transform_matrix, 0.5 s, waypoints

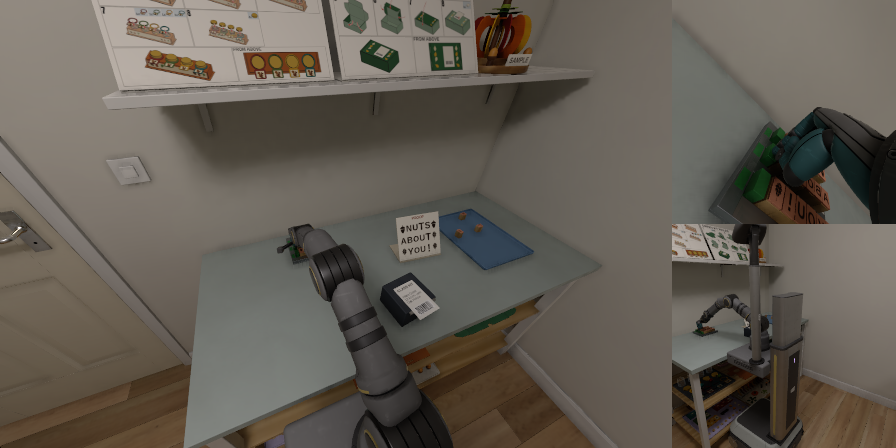R 717 38 44, 23 0 -97, 97 -1 23, 0, tips 18 37 68, 15 39 104, 5 36 63. Base. Camera 20 128 675, 74 -28 -61, -36 -93 0
matrix: 0.011 0.973 0.229 0.717 1.000 -0.012 0.001 0.038 0.004 0.229 -0.974 0.044; gripper: 0.000; thumb: 0.018 0.037 0.068; index: 0.015 0.039 0.104; middle: 0.005 0.036 0.063
base: 0.000 0.000 0.000

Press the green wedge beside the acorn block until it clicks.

matrix: 0.010 0.975 0.221 0.758 1.000 -0.010 -0.002 0.038 0.001 0.221 -0.975 0.050; thumb: 0.018 0.038 0.068; index: 0.015 0.040 0.104; middle: 0.005 0.036 0.062
